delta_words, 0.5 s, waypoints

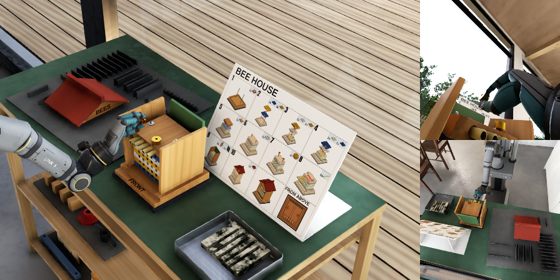R -169 931 1308, 76 9 64, 22 -97 -12, 11, tips 12 22 104, 13 53 105, 5 37 53. Base. Camera 1131, 0 60 80, 100 -1 0

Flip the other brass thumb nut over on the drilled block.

R down 8 tipaway 35 cw 5 tipleft 30 close 11t502516495i502486495m500500500 B500500500
